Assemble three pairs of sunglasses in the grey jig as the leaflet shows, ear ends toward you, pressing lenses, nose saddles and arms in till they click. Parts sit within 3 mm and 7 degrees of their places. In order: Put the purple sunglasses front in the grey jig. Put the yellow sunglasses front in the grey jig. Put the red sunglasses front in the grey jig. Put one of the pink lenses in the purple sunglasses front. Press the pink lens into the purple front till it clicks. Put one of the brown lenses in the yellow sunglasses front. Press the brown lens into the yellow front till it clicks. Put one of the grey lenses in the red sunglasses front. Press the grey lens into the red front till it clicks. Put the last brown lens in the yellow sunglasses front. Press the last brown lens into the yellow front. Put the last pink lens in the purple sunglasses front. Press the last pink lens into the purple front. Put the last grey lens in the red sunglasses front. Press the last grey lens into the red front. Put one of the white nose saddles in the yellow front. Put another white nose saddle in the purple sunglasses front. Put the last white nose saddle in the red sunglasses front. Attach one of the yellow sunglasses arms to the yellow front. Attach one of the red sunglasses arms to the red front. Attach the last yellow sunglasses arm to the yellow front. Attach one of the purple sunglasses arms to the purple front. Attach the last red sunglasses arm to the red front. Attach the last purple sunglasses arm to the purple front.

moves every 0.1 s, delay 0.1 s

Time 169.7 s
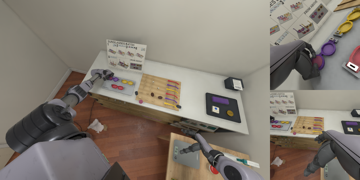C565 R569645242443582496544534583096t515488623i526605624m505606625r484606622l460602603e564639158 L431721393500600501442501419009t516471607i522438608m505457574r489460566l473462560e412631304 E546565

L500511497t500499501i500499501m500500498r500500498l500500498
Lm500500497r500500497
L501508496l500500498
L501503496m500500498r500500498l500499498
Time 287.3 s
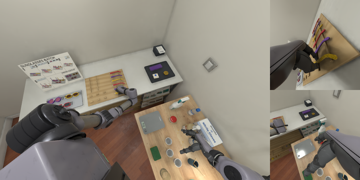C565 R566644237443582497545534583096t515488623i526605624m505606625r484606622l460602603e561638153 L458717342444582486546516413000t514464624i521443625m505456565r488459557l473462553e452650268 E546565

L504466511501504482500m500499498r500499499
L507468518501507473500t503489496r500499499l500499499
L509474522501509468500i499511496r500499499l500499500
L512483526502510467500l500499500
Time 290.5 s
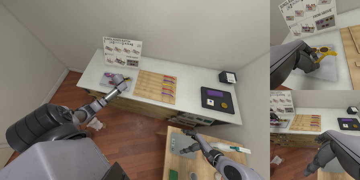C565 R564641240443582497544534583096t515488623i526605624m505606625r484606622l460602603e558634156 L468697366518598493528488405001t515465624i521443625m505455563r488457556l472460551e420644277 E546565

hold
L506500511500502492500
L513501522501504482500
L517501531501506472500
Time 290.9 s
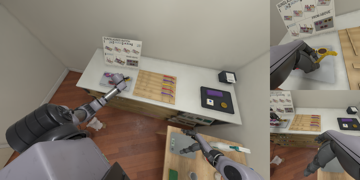C565 R564641240443582497544534583096t515488623i526605624m505606625r484606622l460602603e558634156 L470697369526596493525486404001t515465624i521443625m505455563r488457556l472460551e419643279 E546565

L517503532500508466500
L513503527501508468500
L508504519502506474500
L505507513501505478500
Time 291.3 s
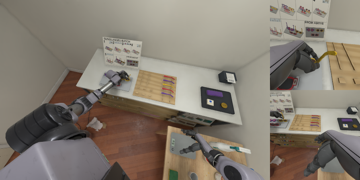C565 R563641240443582497544534583096t515488623i526605624m505606625r484606622l460602603e558634156 L478698380563577488506480402001t516465624i521443625m505455563r488457556l472460551e414638289 E546565

L504507513500504480500
L504507513500504483500
L503504510501503488500
L501500505501501494500
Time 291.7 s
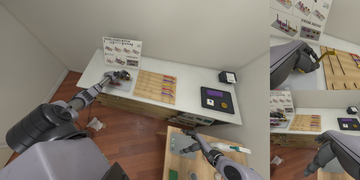C565 R563641240443582497544534583096t515488623i526605624m505606625r484606622l460602603e558634156 L481701385581557483494480402001t516465624i521443625m505455563r488457556l472460551e416633298 E546565

L500500501
hold
hold
Lt502489497
hold
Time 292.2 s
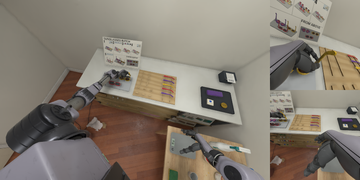C565 R563641240443582497544534583096t515488623i526605624m505606625r484606622l460602603e558634156 L481701386582555484493480402001t516465624i521443625m505455563r488457556l472460551e417632301 E546565

hold
hold
hold
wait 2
L500502500499499501500
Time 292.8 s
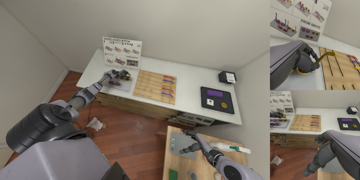C565 R563641240443582497544534583096t515488623i526605624m505606625r484606622l460602603e558634156 L481701386582555484493480402001t515465624i521443625m505455563r488457556l472460551e417632301 E546565

L500504500499498502500
L500505500
L500506500
hold
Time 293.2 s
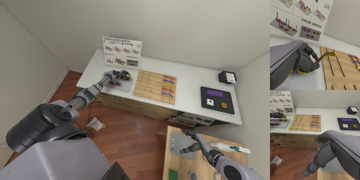C565 R564641240443582497544534583096t515488623i526605624m505606625r484606622l460602603e558634156 L481702386581556484495479402001t515465624i521443625m505455563r488457556l472460551e418633300 E546565

L500501500
hold
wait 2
L500502500t503482493i499517492m500500501r500500501
L500504500t504475489i498525488
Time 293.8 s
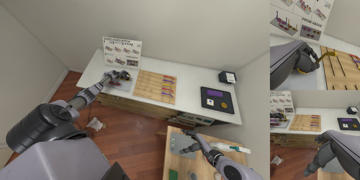C565 R563641240443582497544534583096t515488623i526605624m505606625r484606622l460602603e558634156 L481703386581556484495479402001t515465624i521443625m505455563r488457556l472460551e419633301 E546565

L500504500t504474489
L500504499t505475489i498525487m500500499
L499506498499500501500r500500499
L500508497
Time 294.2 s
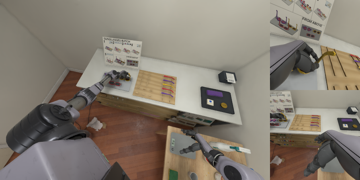C565 R563641240443582497544534583096t515488623i526605624m505606625r484606622l460602603e558634156 L481704386582556485495480402000t514464624i521443625m505455563r488457557l472460551e420632301 E546565

L500509496
L500509494
L499508495
hold
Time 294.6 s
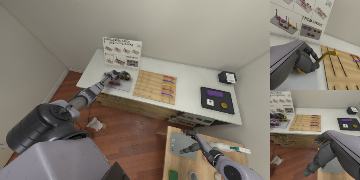C565 R564641240443582497544534583096t515488623i526605624m505606625r484606622l460602603e558634156 L482705386582556484496479402000t515465624i521444625m505455563r488457556l472460551e421632302 E546565

L499506496
L499503497
L499501498
L499499498
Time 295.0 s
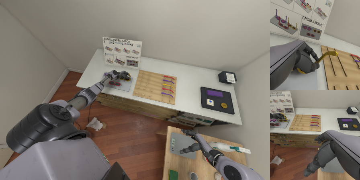C565 R563641240443582497544534583096t515488623i526605624m505606625r484606622l460602603e558634156 L482705386581556484495479402000t514465624i521444625m505455563r488457556l472460551e421632302 E546565

L499500499
Lt506473489i498524488
hold
hold
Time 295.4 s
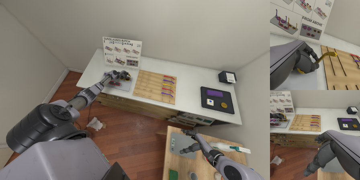C565 R564641240443582497544534583096t515488623i526605624m505606625r484606622l460602603e558634156 L482704386581556484496479402000t513464624i521444625m505455563r488457556l472460551e420632301 E546565

L499500499t505480492i498518491
Lt502493498i500507498
L499499500t500501500i500500499
Li500500499
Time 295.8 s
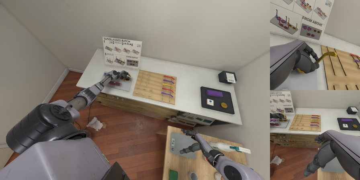C565 R564641240443582497544534583096t515488623i526605624m505606625r484606622l460602603e558634156 L481704386581556484496479402001t514465624i521443625m505455563r488457556l472460551e420633301 E546565

Lt500501500i500500499
Li500499500
Lt500503499i500498500
Lt501506500i501494501m500501503r500501503l500501502
Lm500501507r500501505l500501504
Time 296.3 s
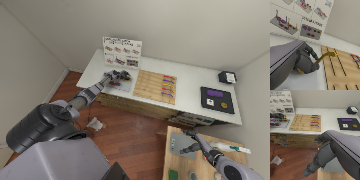C565 R563641240443582497544534583096t515488623i526605624m505606625r484606622l460602603e558634156 L481704386581556484496479402004t513467624i522441625m505455563r488457556l472460551e420633301 E546565

Lm500501509r500501505l500501504
L497498501t501502500i500497500r500501506l500501505
L488495502t500502500i500497500m500500505r500501505l500501504
L480488503t500502500r500501504l500501504
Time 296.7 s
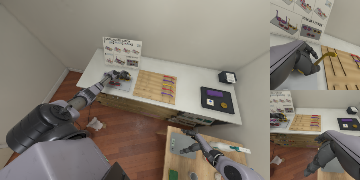C565 R564641240443582497544534583096t515488623i526605624m505606625r484606622l460602603e558634156 L481704386581556484496479402012t514473624i522435626m505457571r488459562l473461556e419632301 E546565

L479476502500500502500t500501500
L484473496499501506500
L490484486497501514500r500500501
L493495479495501521500
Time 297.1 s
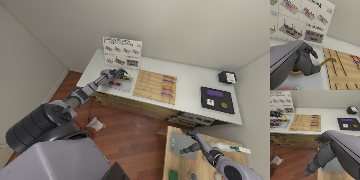C565 R563641240443582497544534583096t515488623i526605624m505606625r484606622l460602603e558634156 L473696386578560483496478403014t515474624i522433626m505457574r489460565l473462560e408630299 E546565

L494500474494501525500
L492502467494500531500
L490505460495498532500
L488508456496497529500
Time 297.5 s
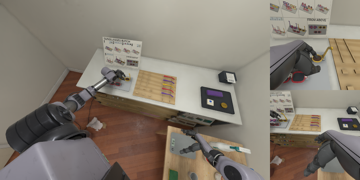C565 R563641240443582497544534583096t515488623i526605624m505606625r484606622l460602603e558634156 L468695375551583477505470405014t515474624i522433626m505457574r489460566l473462560e404633291 E546565

L487508458497497523500
L490506468498498516500
L494504479499499510500
L498503490
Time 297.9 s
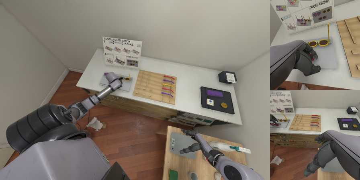C565 R563641240443582497544534583096t515488623i526605624m505606625r484606622l460602603e558634156 L462698358522595476520472406014t515474624i522433626m505457574r489460566l473462560e408640279 E546565

hold
L500500500499501501500
hold
hold
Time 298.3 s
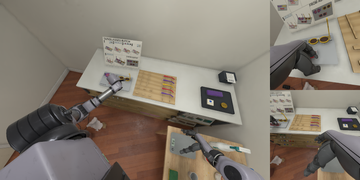C565 R563641240443582497544534583096t515488623i526605624m505606625r484606622l460602603e558634156 L461699356517595475521472406014t515474624i522433626m505457574r489460566l473462560e409641277 E546565

hold
hold
L501501500
hold
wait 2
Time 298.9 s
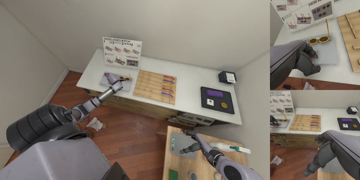C565 R564641240443582497544534583096t515488623i526605624m505606625r484606622l460602603e558634156 L461699356517595475521472406014t515474624i522433626m505457574r489460566l473462560e410641278 E546565

B502500498
B507500489
B516500476
B526500462
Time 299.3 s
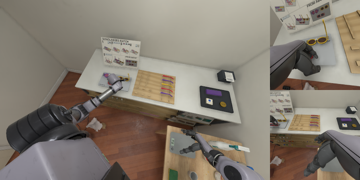C565 R564648240443582498546534582096t515488623i526605624m505606625r484606622l460602603e558641156 L464706357517595475520472406014t515474624i522433626m505457574r489460566l473462560e410648279 E546565

B535500450
B541500440
B546500433
B550499428
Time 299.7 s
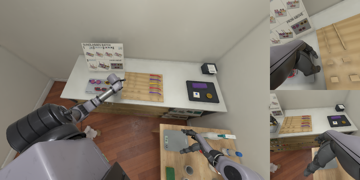C565 R569646240443582498547534582096t515488623i526605624m505606625r484606622l460602603e561639157 L470704359516595475519472406014t515474624i522433626m505457574r489460566l473462560e413646279 E546565

B551499426
B550499426
B547499430
B544499436
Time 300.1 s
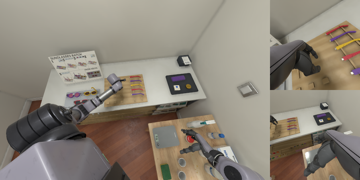C565 R568645240443582499547534582096t515488623i526605624m505606625r484606622l460602603e560639156 L469704358516595474518472406014t515474624i522433626m505457574r489460566l473462560e411646278 E546565

B538499445
B530500456
B521500469
B511500483
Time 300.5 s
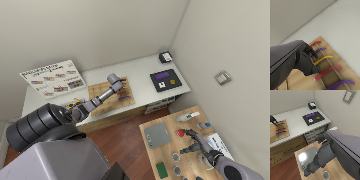C566 R568645240443582497545534583096t515488623i526605624m505606625r484606622l460602603e561638156 L467703357517595475520472406014t515474624i522433626m505457574r489460566l473462560e413645278 E545565

hold
hold
hold
hold
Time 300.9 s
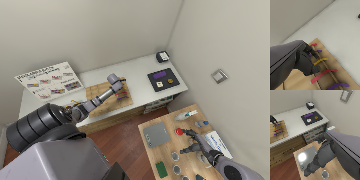C565 R565646238443582497545534583096t515488623i526605624m505606625r484606622l460602603e559639154 L463704354517595475521472406014t515474624i522433626m505457574r489460566l473462560e411646276 E546565

hold
hold
L497502492500498509500
L493504484501496519500
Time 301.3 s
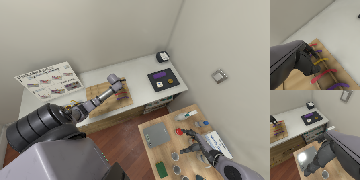C565 R565646238443582497545534583096t515488623i526605624m505606625r484606622l460602603e559639154 L463704354515596475522472406014t515474624i522433626m505457574r489460566l473462560e411646276 E546565

L494506478502493528500
L493507478504491535500
L496512479507490538500
L498518481509491536500
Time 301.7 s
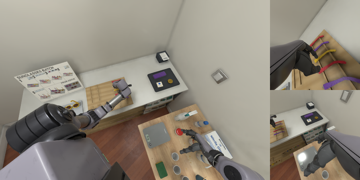C565 R565646238443582497545534583096t515488623i526605624m505606625r484606622l460602603e559639154 L458707345477595479541490409014t515474624i522433626m505457574r489460566l473462560e428652267 E546565

L500518486508493528500
L501514491506496519500
L500507496503498510500
L500503498
